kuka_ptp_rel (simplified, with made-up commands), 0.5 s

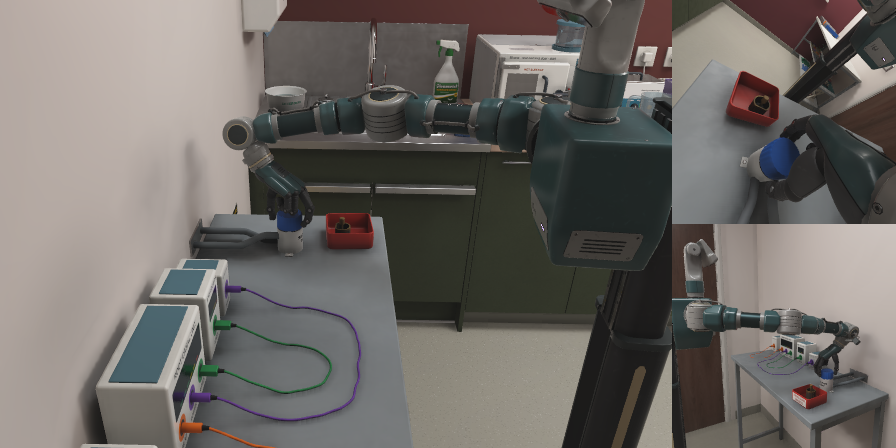R joints 87 25 -104 32 114 -114 -161, 590 -275 81, 0 1 -100, -98 21 0, 65, tips 15 7 124, 23 87 126, 6 87 125, -10 40 66, -21 39 59. Torso joints 717. Base. Camera 353 921 685, 9 -89 -45, -99 -11 2

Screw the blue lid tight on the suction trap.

PTP_REL {A1 -0.15, A2 -0.05, A3 0.32, A4 -0.52, A5 0.38, A6 -0.09, A7 0.80}
GRIP(53.4)
SET_thumb({thumb_x 0.3, thumb_y 7.2, thumb_z 0.0})
SET_index({index_x 0.0, index_y -6.9, index_z 0.0})
SET_middle({middle_x 0.7, middle_y -3.1, middle_z -0.9})
